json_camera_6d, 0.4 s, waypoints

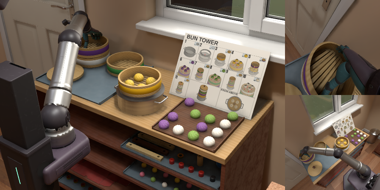R -292 -270 2300, 4 85 52, 24 -51 82, 96, tips 14 -32 109, 21 130 107, 4 127 110, -12 129 105, -31 125 83. Base. Camera 1045, -5 -85 -52
{"arm": {"position": [-0.292, -0.270, 2.300], "rotation": [-0.971, -0.088, 0.224, 0.237, -0.514, 0.825], "gripper": 0.096, "thumb": [0.014, -0.032, 0.109], "index": [0.021, 0.130, 0.107], "middle": [0.004, 0.127, 0.110], "ring": [-0.012, 0.129, 0.105], "little": [-0.031, 0.125, 0.083]}, "base": [0.000, 0.000, 0.000]}

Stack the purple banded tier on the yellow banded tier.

{"arm": {"position": [-0.293, -0.289, 2.287], "rotation": [-0.968, -0.092, 0.232, 0.246, -0.512, 0.823], "gripper": 0.096, "thumb": [0.016, -0.043, 0.099], "index": [0.021, 0.130, 0.107], "middle": [0.004, 0.136, 0.105], "ring": [-0.013, 0.134, 0.102], "little": [-0.031, 0.125, 0.083]}, "base": [0.000, 0.000, 0.000]}
